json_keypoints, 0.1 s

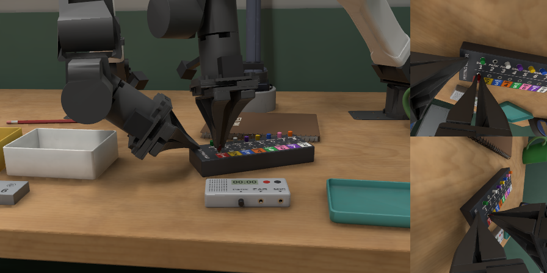R 354 -93 35, -17 77 -61, -12 60 79, 0. L 366 -54 44, 24 9 -97, -36 93 0, 6. Camera 1034 -13 263, -95 -9 -30, -8 100 -2
{"right": {"points": [373.4, -186.2, 107.9, 354.7, -99.3, 26.6, 352.3, -87.3, 42.4]}, "left": {"points": [336.6, -65.5, 160.0, 361.0, -42.3, 44.1, 370.2, -66.1, 44.1]}}

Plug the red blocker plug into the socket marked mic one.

{"right": {"points": [373.5, -186.3, 108.0, 354.8, -99.5, 26.7, 352.4, -87.5, 42.5]}, "left": {"points": [336.6, -65.4, 156.2, 362.0, -44.8, 40.3, 369.2, -63.5, 40.3]}}
